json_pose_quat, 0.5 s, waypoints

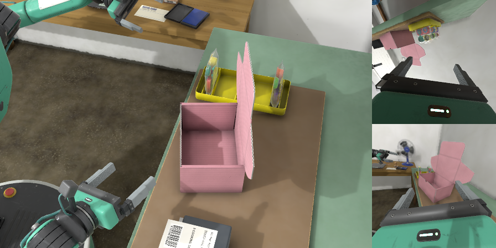R 543 -134 217, 44 90 -7, 86 -39 33, 110. L 421 523 161, 93 -37 -7, 36 85 39, 110. Base. Camera 766 -695 1022, -12 67 -74, 98 19 1
{"right": {"position": [0.543, -0.134, 0.217], "rotation": [0.261, -0.547, -0.486, -0.630], "gripper": 0.110}, "left": {"position": [0.421, 0.523, 0.161], "rotation": [0.683, 0.277, 0.676, 0.010], "gripper": 0.110}, "base": [0.000, 0.000, 0.000]}

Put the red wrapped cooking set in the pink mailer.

{"right": {"position": [0.547, -0.135, 0.215], "rotation": [0.262, -0.548, -0.485, -0.629]}, "left": {"position": [0.425, 0.522, 0.160], "rotation": [0.681, 0.278, 0.677, 0.010]}, "base": [0.001, 0.000, 0.001]}
